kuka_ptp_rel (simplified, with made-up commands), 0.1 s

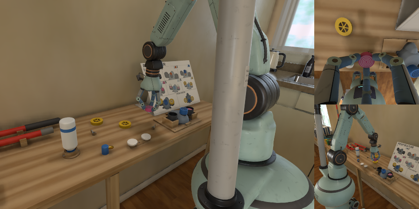R joints -2 13 125 -3 31 121, 373 10 112, 5 -2 -100, -45 -90 -1, 33, tips 0 -25 145, 21 12 145, -21 12 145. Torso joints 254. Base. Camera -208 497 438, 68 -62 -38, -65 -76 8

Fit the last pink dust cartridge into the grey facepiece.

PTP_REL {A1 3.52, A2 -0.90, A3 1.29, A4 1.38, A5 -0.44, A6 -4.64}
GRIP(18.0)
